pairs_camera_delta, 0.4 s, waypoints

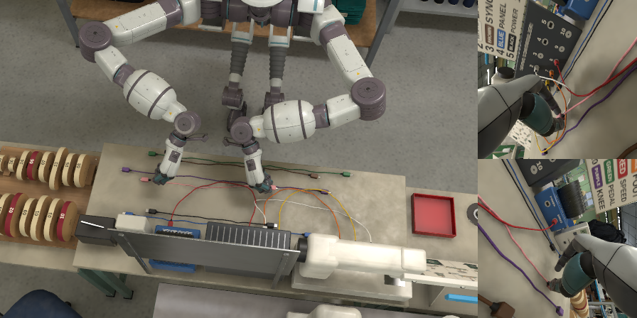R -305 61 1843, -59 37 72, -9 85 -52, 9, tips 21 37 154, 24 79 155, 8 54 93. L 113 101 1837, 56 45 70, 5 -86 51, 2, tips 22 -41 154, 24 -72 155, 9 -55 79. Base. Camera 1757, 1 -42 -91

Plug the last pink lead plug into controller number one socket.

R: position x=+2 y=-13 z=-25 grip=-1 thumb thumb_x=+0 thumb_y=+1 thumb_z=+0 index index_x=+0 index_y=+0 index_z=+0 middle middle_x=+0 middle_y=+0 middle_z=+0 | L: position x=+3 y=-8 z=-16 rotation rx=-0.2 ry=+1.0 rz=+2.7 grip=-2 thumb thumb_x=+2 thumb_y=-12 thumb_z=-3 index index_x=+2 index_y=+11 index_z=-3 middle middle_x=+0 middle_y=+0 middle_z=+0 | base forward=+0 left=+0 turn_left=+0.0
